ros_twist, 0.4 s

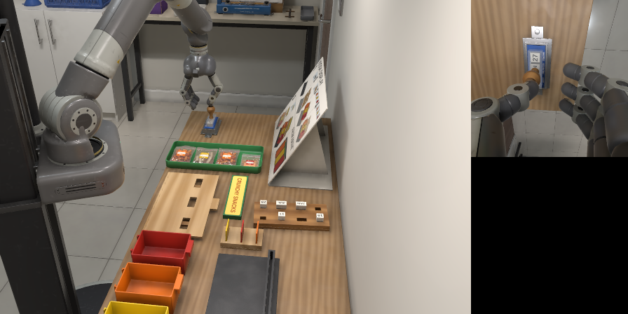R 474 429 887, 3 -1 -100, -92 40 -3, 32, tips 0 -27 174, 30 27 178, 0 28 178, -30 27 178. Camera 151 -1138 1603, 24 83 -51, 96 -27 0

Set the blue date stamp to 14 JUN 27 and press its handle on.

twist: {linear: {x: -0.003, y: -0.001, z: 0.099}, angular: {x: 0.00, y: 0.00, z: 0.00}}
gripper: {position: 0.075}
thumb: {thumb_x: 0.000, thumb_y: -0.062, thumb_z: -0.003}
index: {index_x: 0.000, index_y: 0.039, index_z: 0.000}
middle: {middle_x: 0.000, middle_y: 0.037, middle_z: 0.000}
ring: {ring_x: 0.000, ring_y: 0.039, ring_z: 0.000}
